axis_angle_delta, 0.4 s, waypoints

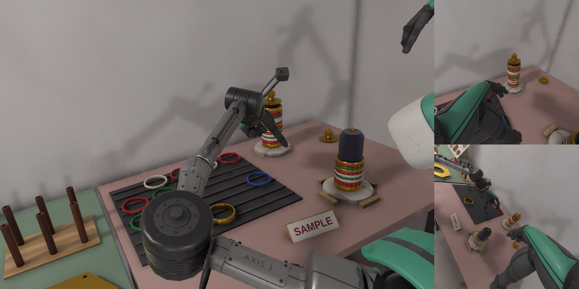R 420 -198 365, 0 -1 -100, 87 50 -1, 96, tips 15 -12 123, 21 106 124, 4 106 125, -13 107 122, -28 104 102. L 645 60 159, 0 -58 -81, -99 10 -7, 86, tips 15 3 124, 24 -97 126, 6 -97 125, -10 -40 66, -21 -39 59. Base. Camera -43 504 507, 84 -35 -41, -41 -91 -9

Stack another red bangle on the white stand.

right position: 0.0 0.0 0.0
left position: 10.8 11.5 -5.5; rotation: 0.02 0.00 1.00 21.5; gripper: 8.5; thumb: 0.0 0.0 0.0; index: 0.0 0.0 0.0; middle: 0.0 0.0 0.0; ring: 0.0 -0.1 0.0; little: 0.0 0.0 0.0
